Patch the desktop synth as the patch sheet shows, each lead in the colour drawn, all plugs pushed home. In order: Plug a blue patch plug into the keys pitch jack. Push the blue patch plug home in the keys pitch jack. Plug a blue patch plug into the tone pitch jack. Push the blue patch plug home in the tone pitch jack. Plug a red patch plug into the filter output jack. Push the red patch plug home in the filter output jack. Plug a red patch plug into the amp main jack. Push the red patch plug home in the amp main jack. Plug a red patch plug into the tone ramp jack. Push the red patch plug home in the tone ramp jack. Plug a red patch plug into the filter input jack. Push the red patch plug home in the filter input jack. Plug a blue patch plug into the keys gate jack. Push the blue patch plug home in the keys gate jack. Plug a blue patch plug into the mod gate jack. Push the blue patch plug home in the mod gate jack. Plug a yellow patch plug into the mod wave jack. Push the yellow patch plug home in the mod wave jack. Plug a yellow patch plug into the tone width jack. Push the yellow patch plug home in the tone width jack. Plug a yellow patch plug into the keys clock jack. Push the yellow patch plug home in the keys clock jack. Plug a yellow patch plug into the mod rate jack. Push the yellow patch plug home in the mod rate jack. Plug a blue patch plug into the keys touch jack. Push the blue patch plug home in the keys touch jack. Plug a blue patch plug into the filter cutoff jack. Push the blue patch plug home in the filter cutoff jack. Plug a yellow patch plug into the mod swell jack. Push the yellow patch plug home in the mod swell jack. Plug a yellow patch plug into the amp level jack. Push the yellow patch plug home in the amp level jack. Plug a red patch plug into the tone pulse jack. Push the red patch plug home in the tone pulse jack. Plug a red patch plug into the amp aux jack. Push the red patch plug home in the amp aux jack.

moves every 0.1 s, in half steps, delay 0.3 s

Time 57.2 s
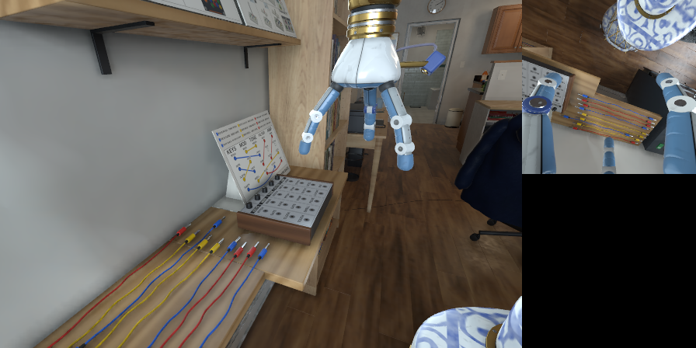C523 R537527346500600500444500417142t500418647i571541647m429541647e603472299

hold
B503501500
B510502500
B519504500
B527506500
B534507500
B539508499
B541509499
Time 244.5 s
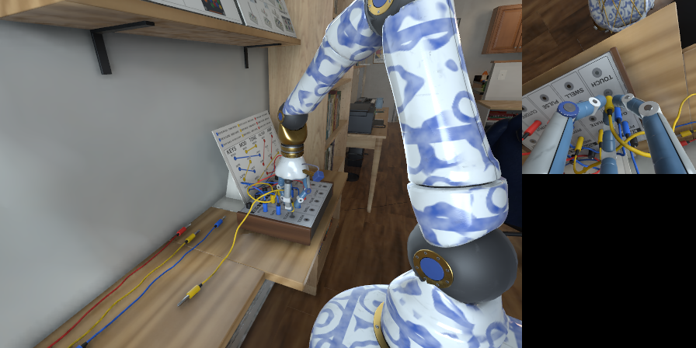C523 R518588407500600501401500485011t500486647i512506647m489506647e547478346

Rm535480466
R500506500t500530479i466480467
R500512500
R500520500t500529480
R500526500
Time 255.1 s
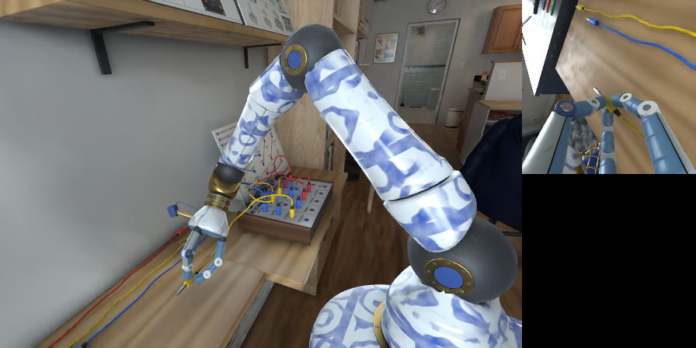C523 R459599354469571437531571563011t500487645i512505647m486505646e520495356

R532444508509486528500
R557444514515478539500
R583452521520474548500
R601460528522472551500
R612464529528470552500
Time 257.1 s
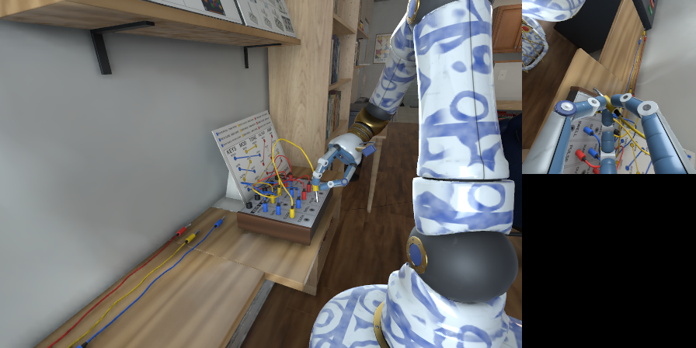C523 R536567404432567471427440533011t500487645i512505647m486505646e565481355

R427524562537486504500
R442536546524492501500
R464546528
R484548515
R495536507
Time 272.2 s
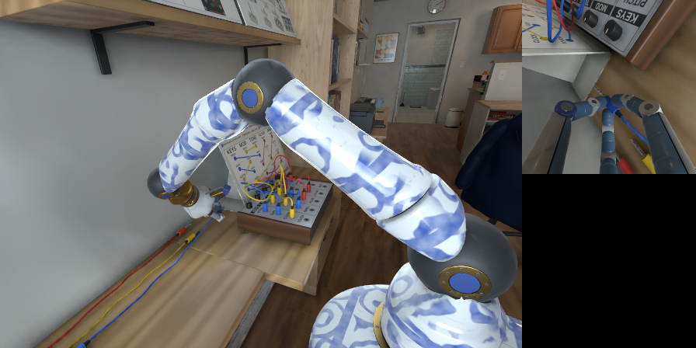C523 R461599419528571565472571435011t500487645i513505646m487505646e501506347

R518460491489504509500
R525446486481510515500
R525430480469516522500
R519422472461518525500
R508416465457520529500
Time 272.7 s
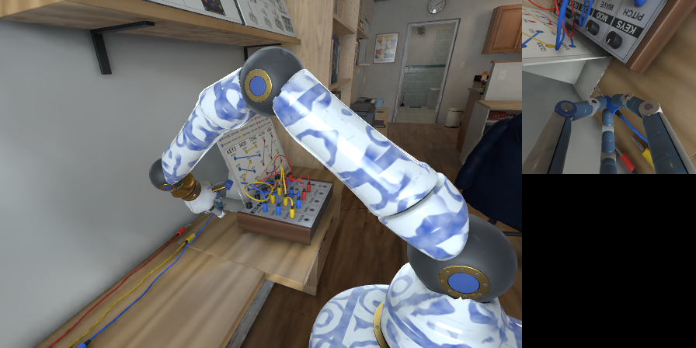C523 R465591417526577558465563431011t500487645i513505646m487505646e509498347

R506422459454524529500
R517432456452526530500
R538452458452526530500
R561470455453526531500
R580486453455526533500
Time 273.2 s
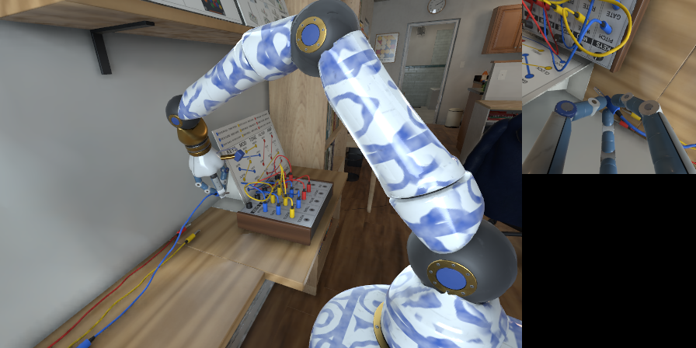C523 R468573407513596524441527424011t500487645i513505646m487505646e527487350

R594494452455526533500
R600500452459526535500
R600502449460528536500
R602502448464528536500
R600502449470528533500
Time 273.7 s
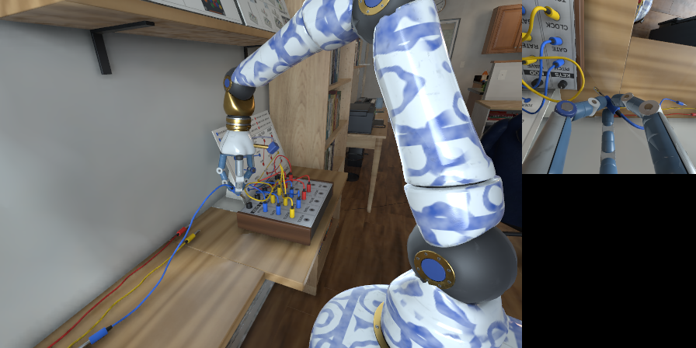C523 R487568394484597485423478440011t500487645i513505646m487505646e549477343

R599502451478530530500
R599500458487530525500
R594500480495532519500
R584500513501534517500
R568504551504534515500
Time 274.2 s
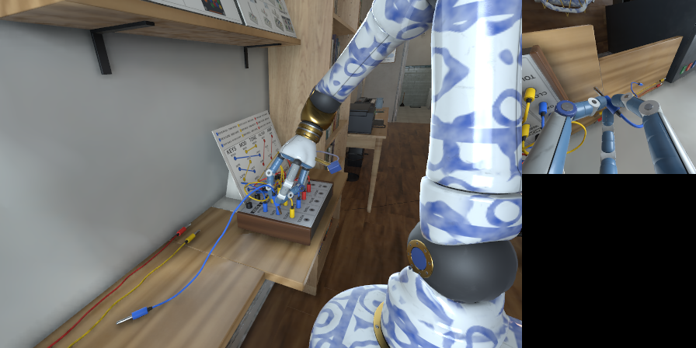C523 R513568380448581472424441472011t500487645i513505646m487505646e560472329

R548508584504532515500
R530518593505524513500
R516532582505516509500
R504544558502510506500
R499550531
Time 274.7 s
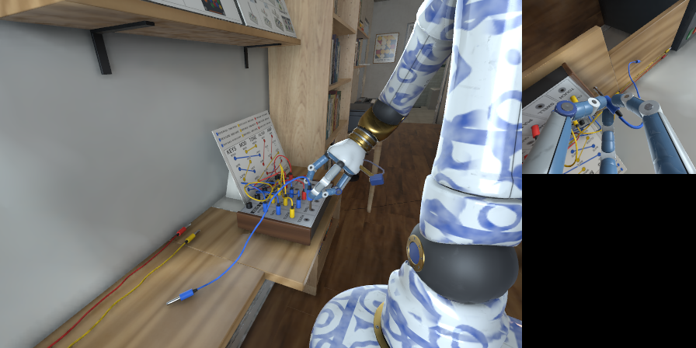C523 R531569391430571492429430493011t500487645i513505646m487505646e565474336

R497544512
R498530504
R500516500
hold
hold
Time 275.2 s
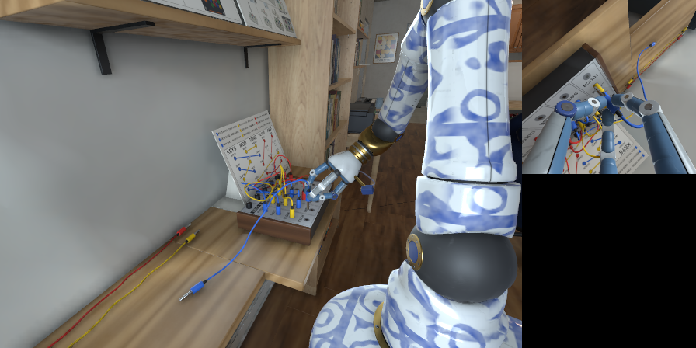C523 R531580402427568497432427496011t500487645i513505646m487505646e567478349

hold
hold
hold
R499508498
R496518498498500501500
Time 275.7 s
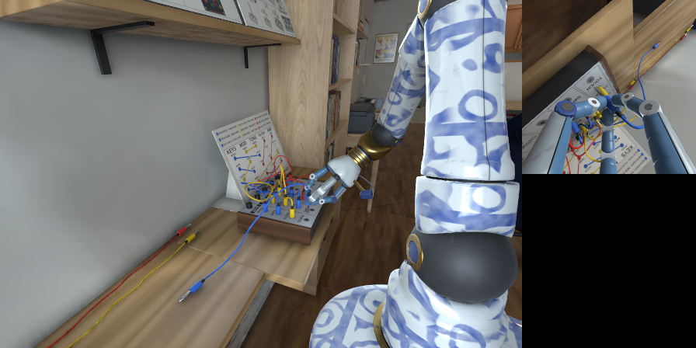C523 R532582402427569497432427496011t500487645i513505646m487505646e567479350

R496522498497500502500
R499520498
R500520500
R500518500
R500516500
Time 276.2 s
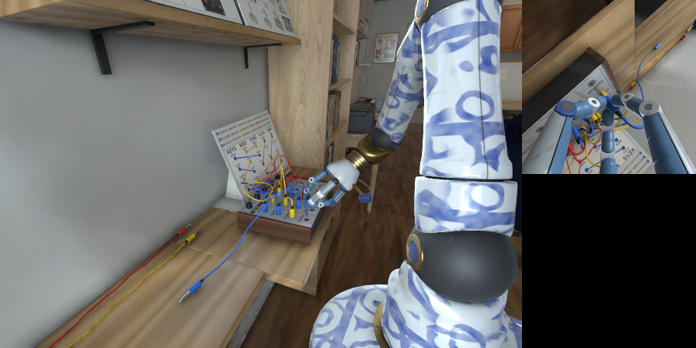C523 R531585402427568496432426497011t500487645i513505646m487505646e568480353

R500512500
R500508500
hold
hold
hold
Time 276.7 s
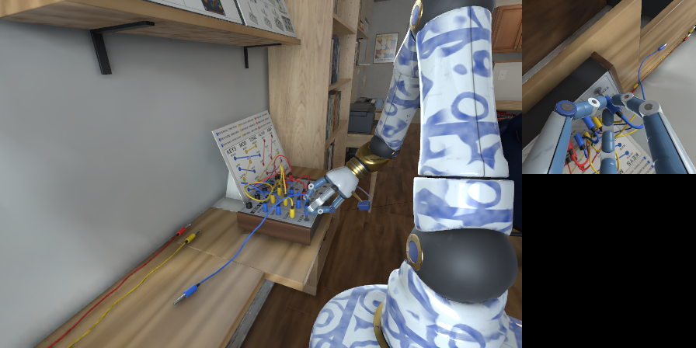C523 R531589402426568496432426497011t500487645i513506646m487506646e568482356

Rm504499499
Rt500497501i499501500m501501500
Rt500494501i503503500m497503500
Rt500493501i504503500m496503500
Ri504503500m496503500
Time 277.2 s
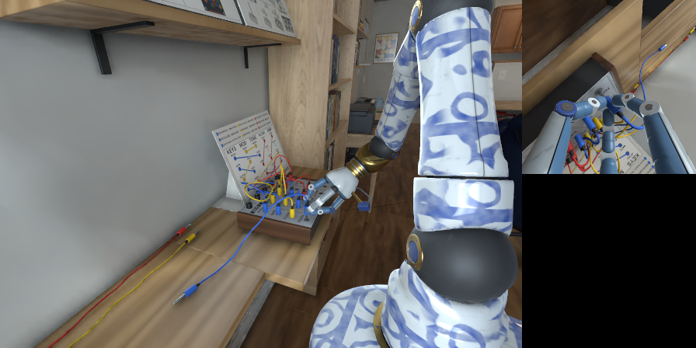C523 R531590402426568496432426497012t500487645i513506646m487507646e568482356

Ri502502500
R499498498501500494500m499501500
R496496498500500480500
R492494499501500466500
R490494500502500458500
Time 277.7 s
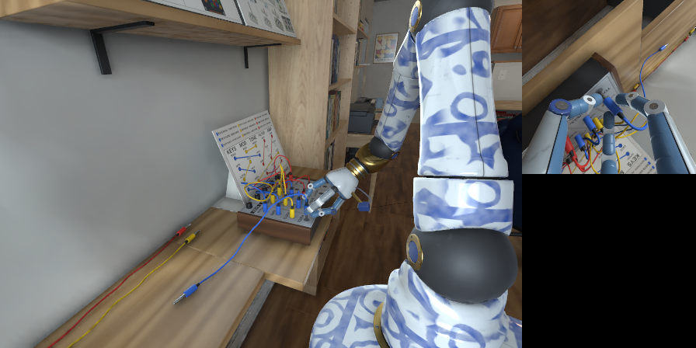C523 R531590402429571496430429497024t500480646i517510646m482510646e568481355

R490494500503500452500
R490492500502500450500
R489492499502502450500
R489494499502502448500
R490496500503500452500
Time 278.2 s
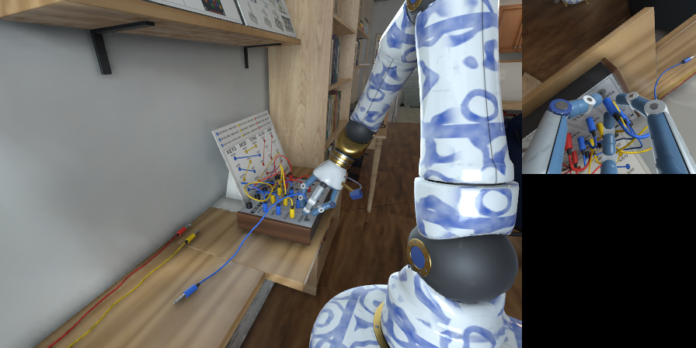C523 R529589402464593498407464495024t500480646i517510646m483510646e559476344

R490498500502500458500
R493498501501500469500t500504500i497498500m504498500
R497498500500500484500
Rt500504500i497498500m504498500
Rt500504500i496498500m504497500
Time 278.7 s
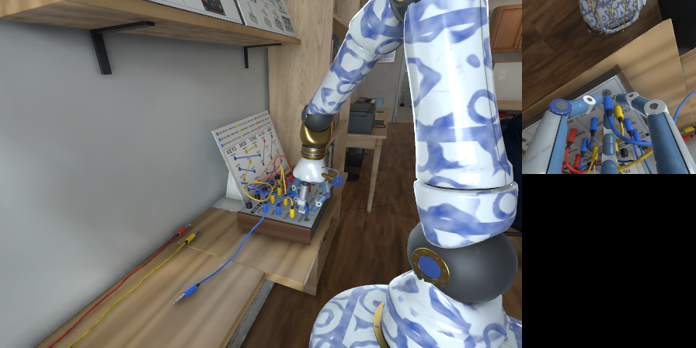C523 R528588402499600500400499495020t500482646i516509646m484509646e551476341

Rt500504500i496498500m504497500
Rt500504500i496498500m504497500
Rt500499500i496498500m501500500
Rt500504498i495497497m506496497
Rt500517491i481488487m521488486
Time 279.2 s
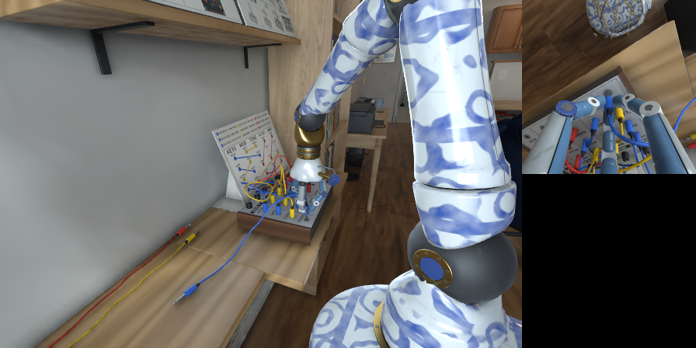C523 R528588402500600500400500495011t500486647i512507647m488507647e551476341

Rt500524486i474484479m529483478
R500502500i475485480m527484478
R500510500m526484479
R500516500
R500522500t500524485i472484477m529482476
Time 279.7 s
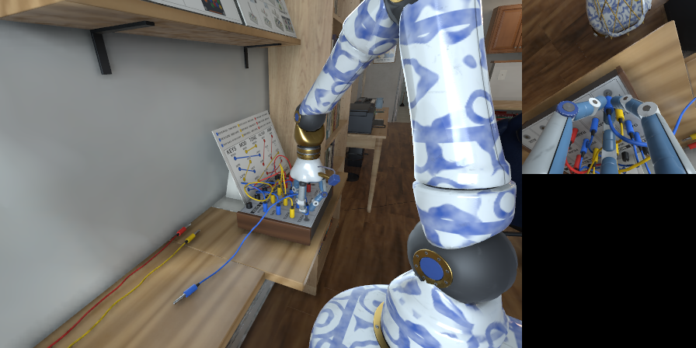C523 R528588402500600500400500495007t500488646i510506646m490506646e551476341

R500526500t500527482i469482473m532481471
R502526499t500529479i467480469m534479467
R500530500
R500528500m535479467
R500520500t500529480i467480469
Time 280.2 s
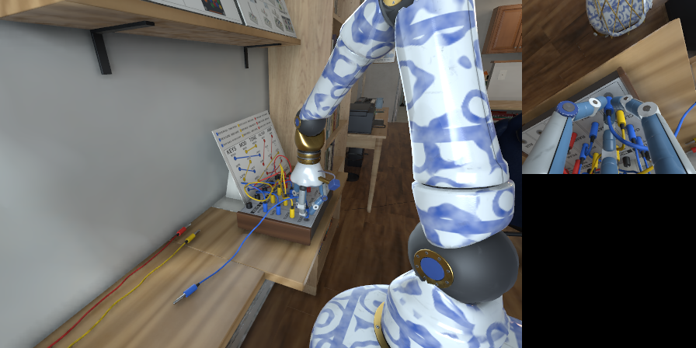C523 R529592402500600500400500495006t500488645i509506645m491506646e550477343

R500520500
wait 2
R500508500
R500500500500500500500t500522487i473484479m528483478
R500500500t500508496i490494494m511494494
R500500500t500500499i499500500m501500500
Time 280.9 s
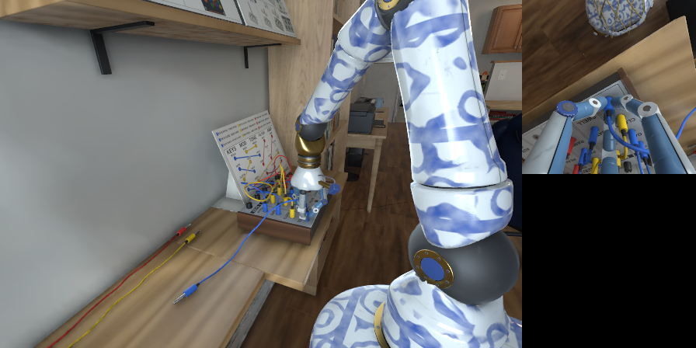C523 R529594402500600501400500495006t500488645i509506645m491506645e549477344

Rt500499500i501500500m499500500
Rt500499499i501501499m499501499
Rt500499499i501501499m499501499
Rt500496500i504502500m495503500
Rt500494501i506503501m494503500
hold
Rt500498501
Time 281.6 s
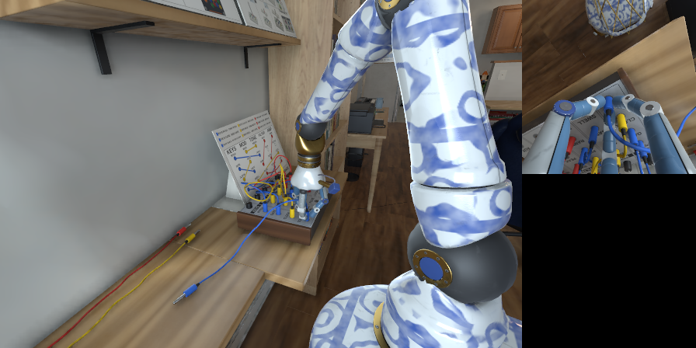C523 R529593402500600501400500495013t500485645i512508645m488508646e550477343

Rt500499501i502501501m498500501
R500494500501500504500
R503488500500500510500
R507482499499500521500
R510478500498500532500
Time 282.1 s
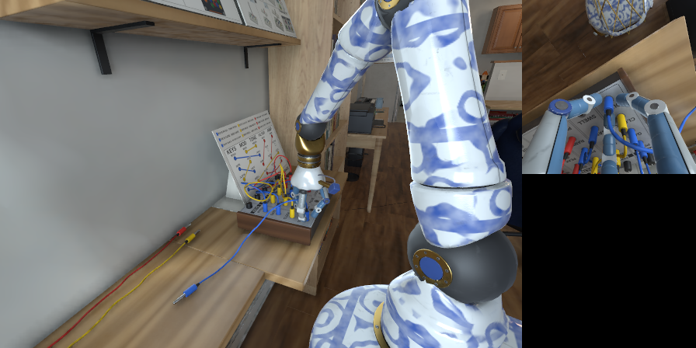C523 R528593402499600501400499495025t500479647i518511646m482511646e550477343

R513476500499500544500
R514474502498498552500
R517472502498498555500
R522466503499500554500
R531452501501500543500
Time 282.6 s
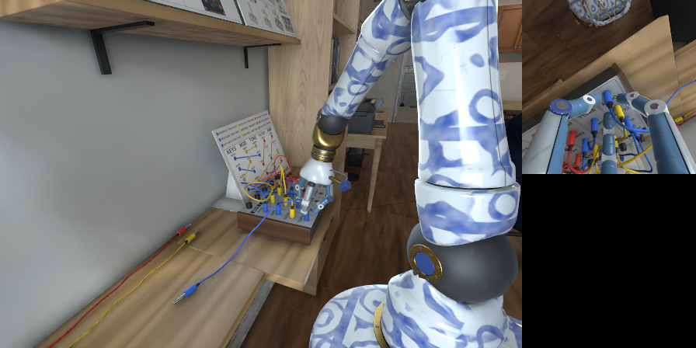C523 R530588402471596500404471496026t500479647i518511647m481510647e558475340

R540434496499500531500
R545414490498498517500
R548398483496498508500
R541392475488496501500
R532392473480492498500
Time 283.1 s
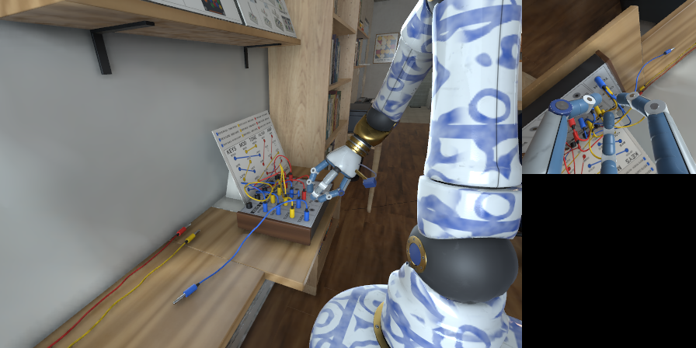C523 R537573402437578499422437496026t500479647i518511647m482510647e565474337

R507410469468488498500
R474436467458486498500
R436470467455482497500
R408498463453482496500
R396518465452490494500
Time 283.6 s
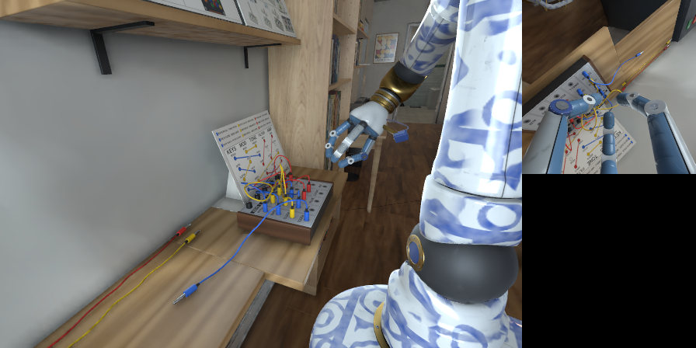C523 R544547394437576483423437502026t500479647i518511647m482510647e564473331

R397530466451500490500
R407540469448514480500
R415546473444526468500
R423546476442534459500
R429544477445540452500
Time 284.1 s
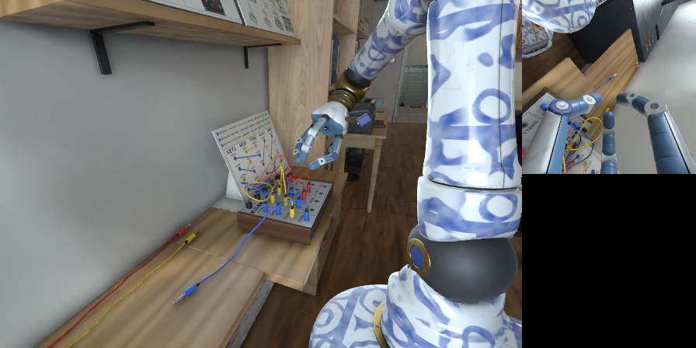C523 R519549384445564447418448522026t500479647i518511647m482510647e559476344

R430544476446542448500
R429544474450542445500
R427544476454544445500
R430542476460546445500
R431542473464548444500
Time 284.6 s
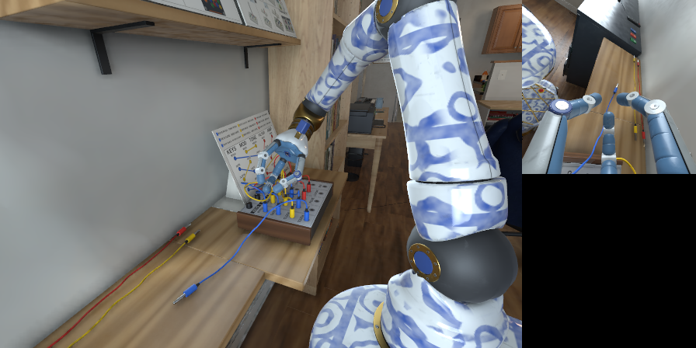C523 R498561377450555434423507564026t500479647i518511647m482510647e550481354

R429542474470550445500
R429542474473552450500
R432542475476554450500
R439544477477554452500
R447548481480556455500
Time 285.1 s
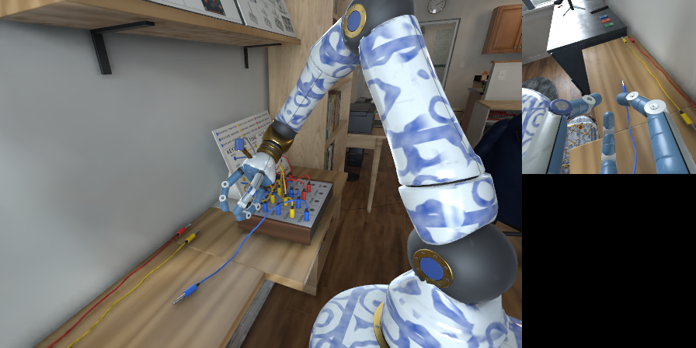C523 R479572370450558436474561575026t500479647i518511647m482510647e540484354

R463558486481554459500
R477566490483550465500
R489566496489538476500
R496560498495526484500
R500544500498514491500
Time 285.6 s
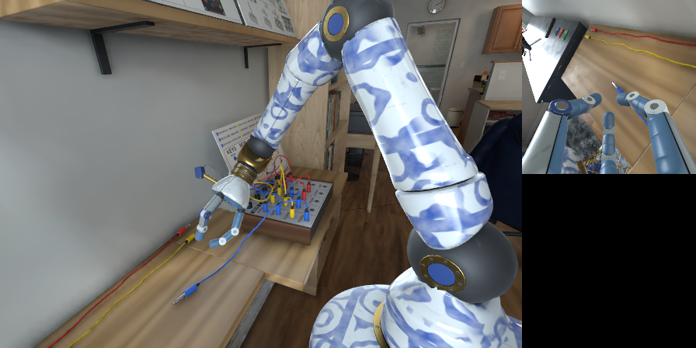C523 R465587364448567448537573558026t500479647i518511647m482510647e532486352

R503526500
R503512500
hold
hold
hold
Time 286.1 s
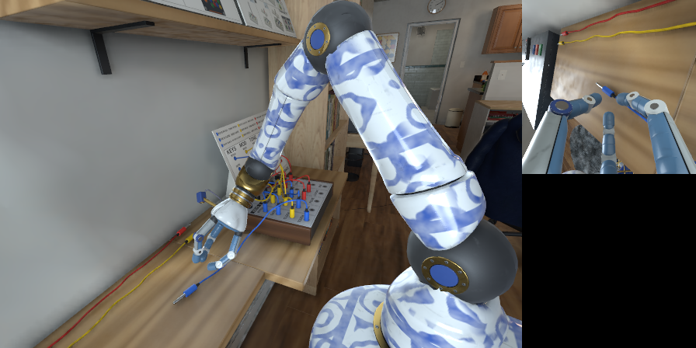C523 R464599364447571453553571547026t500479647i518511647m482510647e528489355

hold
R490506490500494500500
R481512479500488500500
R475516471499484498500
R473518468500482500500
R476520473500484500500
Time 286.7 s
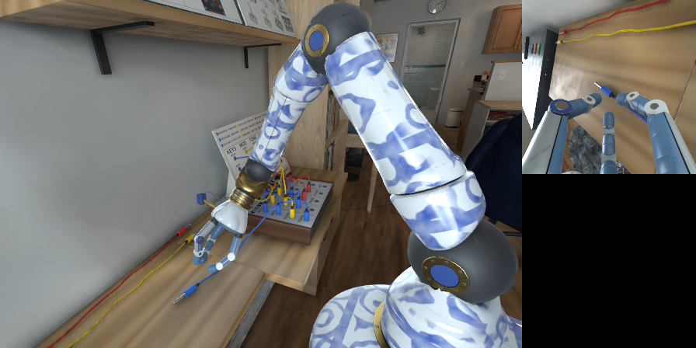C523 R462600362449571451551571549026t500479647i518511647m482510647e526490355

R482522481500488500500
R490522490
R496522498
R500518500
R500516500
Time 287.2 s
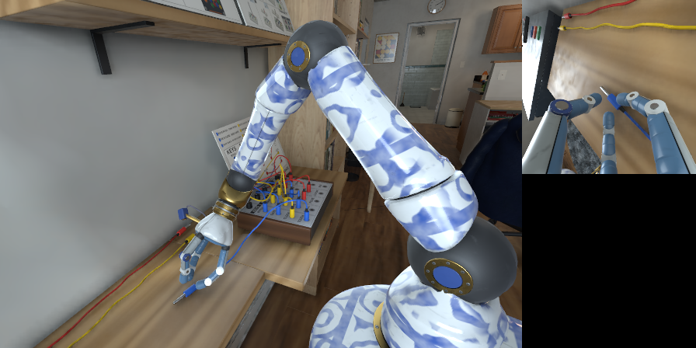C523 R457605356456571445545571555026t500479647i518511647m482510647e520495357

Rm500501500
R500506500m500504501
Rt500506500i496500501m504501501
hold
Rt500506500i495501501m505501501
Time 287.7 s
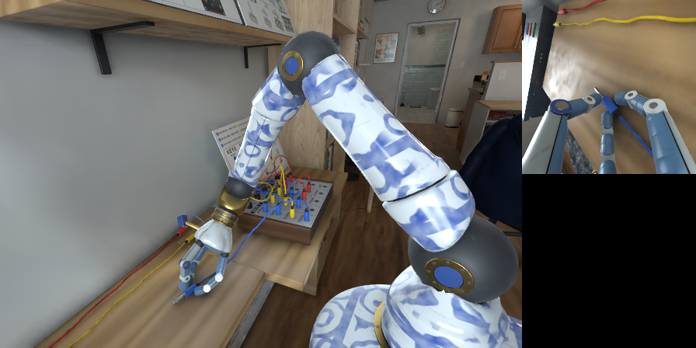C523 R457609356456571445544571555024t500479647i518507646m482507646e519497359

Rt500506499i495500500m505501500
Ri495500500m505501500
Rt500503498i496501498m504501498
R499500498i496501498m504501498
R499498498
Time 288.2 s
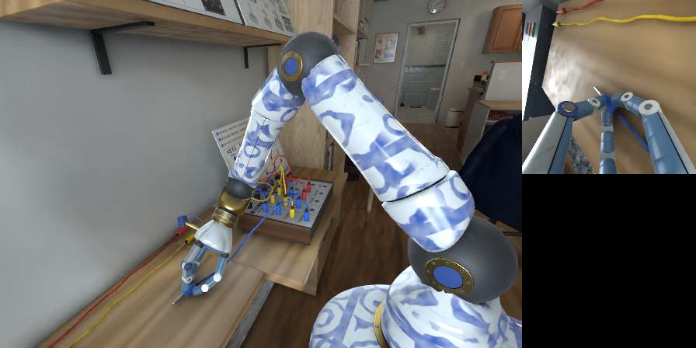C523 R457609356456571445545571555011t500488647i513505647m486504646e519497359

R500496500i496500499
hold
R502490499
R502478499
R500466500
R500456500
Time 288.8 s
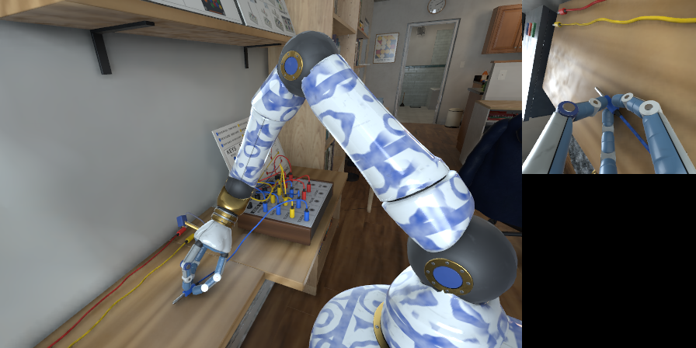C523 R457608356456571445545571555010t500489645i513506646m487506646e519496358

R500462500
R502480499
hold
hold
R498492501498498501500
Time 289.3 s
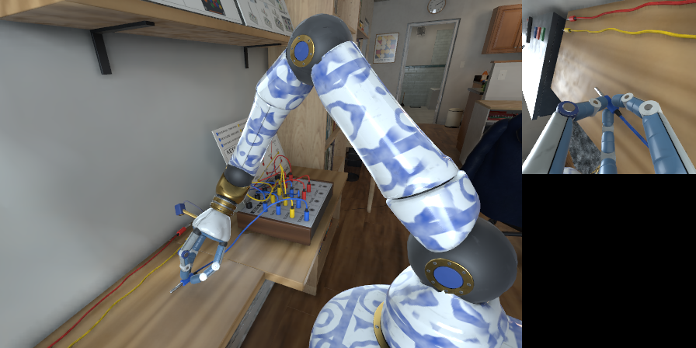C523 R457599356456571445545570555010t500489645i513506646m487506646e522492354

R500482500
R506466501502496506500
R514452502503492510500
R535446506505486519500
R556448510508480527500
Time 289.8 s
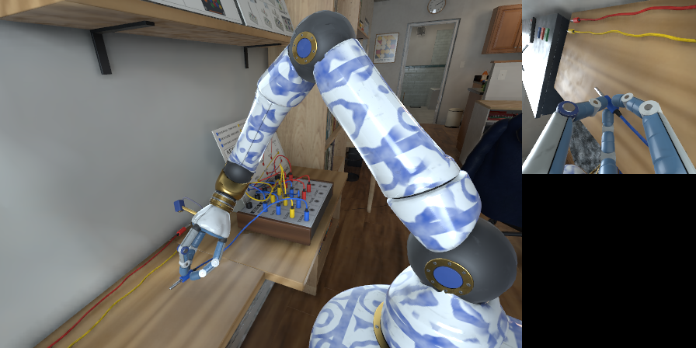C523 R457597356456570444543571555010t500489645i513506646m487506646e524490353

R584456513509476531500
R606464516512472534500
R618468517513472536500
R620470517514474534500
R622472519517474535500
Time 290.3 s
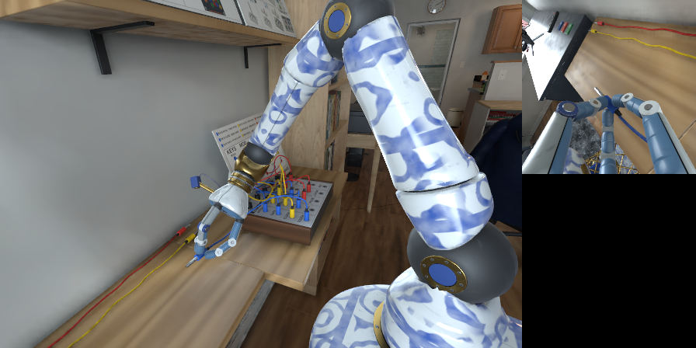C523 R472583358450564442517574566010t500489645i513506646m487506646e538482350

R620472517522476534500
R620470517529478533500
R620470517536480533500
R617472520542482531500
R612474529548484529500
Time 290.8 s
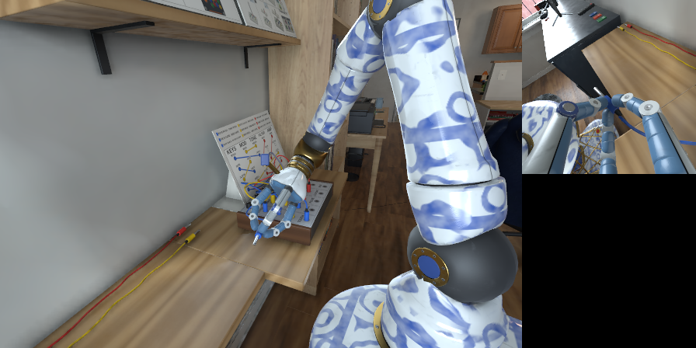C523 R504574363442556441478559578010t500489645i513506646m487506646e553477346

R603480547550484525500
R586486565550482522500
R571494587553482519500
R562498601555482515500
R558500610558482513500
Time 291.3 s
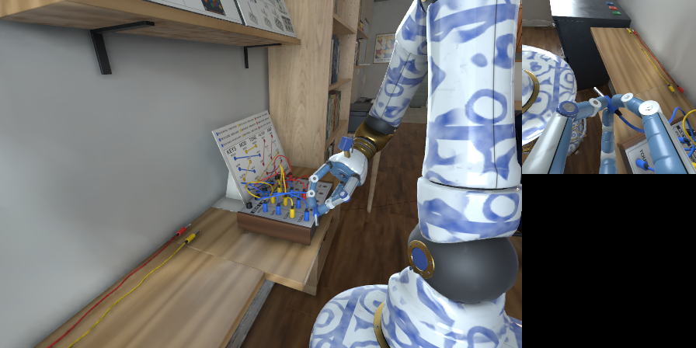C523 R534568373434561457454513588010t500489645i513506646m487506646e563475341

R555500609559482510500
R555500609559482507500
R555500612562484505500
R545502609561484500500
R533502607562484497500
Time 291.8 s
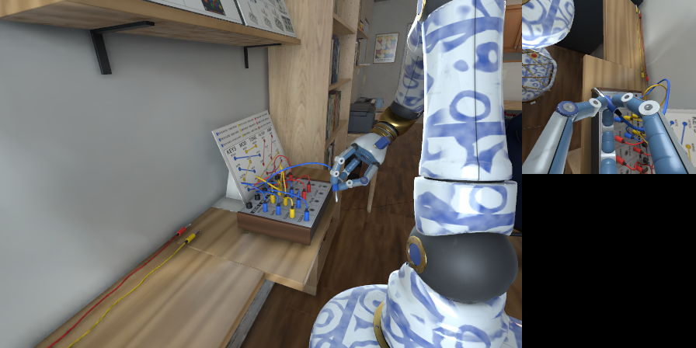C523 R550567401431569478441462571010t500489645i513506646m487506646e568480353

R506506602558484496500
R479512593550486496500
R462524575538492496500
R458536556525496496500
R469546535
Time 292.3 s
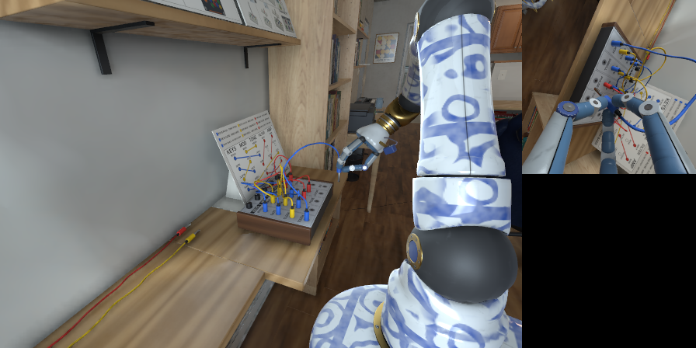C523 R556569432432573507431433527010t500489645i513506646m487506646e571485361

R485548517504502499500
R495538507
R498524501
R498512501
hold
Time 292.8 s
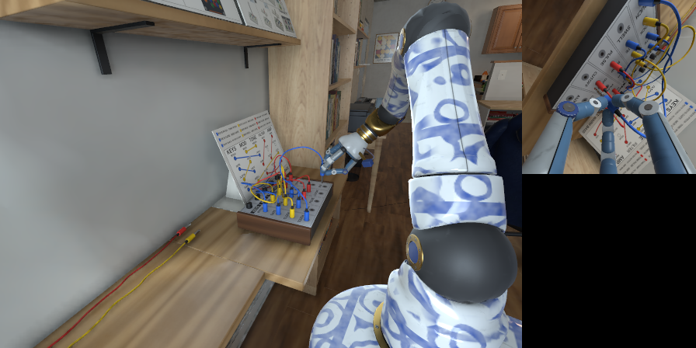C523 R550579441433573513430432519010t500489645i513506646m487506646e570489367

hold
hold
hold
R502508499501500502500
R503518498502500503500
R503522498
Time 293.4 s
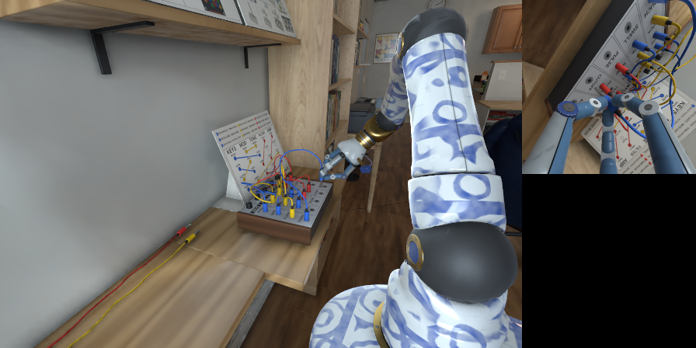C523 R549581441433573514430432519010t500489645i513506646m487506646e570490368

R500522497
R499522498
R500520500
R500516500
R500514500
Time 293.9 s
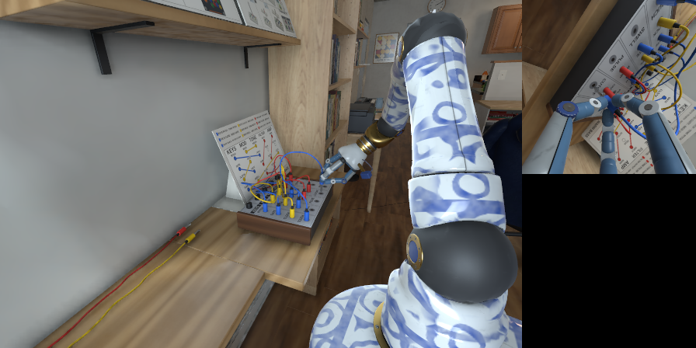C523 R550586440432572514431430518010t500489645i513506646m487506646e572492370

hold
hold
Ri496499498
hold
hold
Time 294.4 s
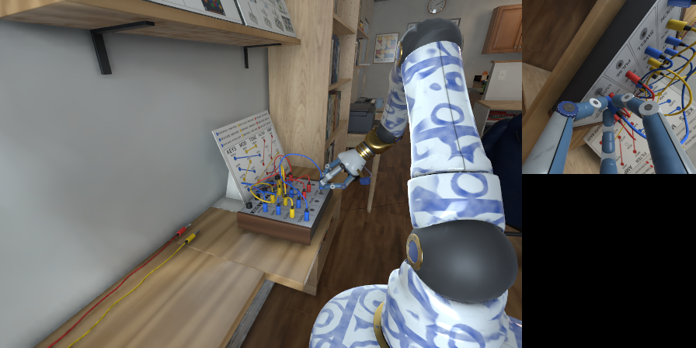C523 R550590441432572514431430518010t500489645i513506646m487506646e572493371

Ri497499499
Rt500497501i499501500m501501500
Rt500493501i503503500m498503500
Rt500491501i504504500m496503500
Rt500494501i504504500m496503500
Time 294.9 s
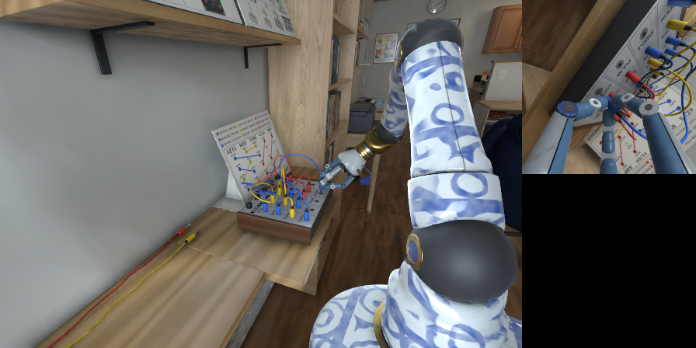C523 R550590441432572514430430518010t500489645i513506646m487506646e572493371

R500500500i503502501m498502501
R500500500498500494500i501501500
R496498501496500478500
R488494501490500462500
R486492501489500450500m500499500
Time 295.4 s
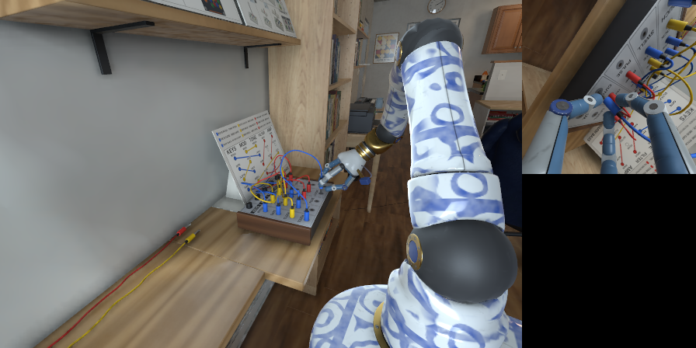C523 R550590441432572514430431518024t500480647i517510647m483510647e572493371

R487494503488500443500
R487494505487500441500
R487494505487502444500
R488496504489502447500
R490496500492500458500t500505500i497498500m505498500
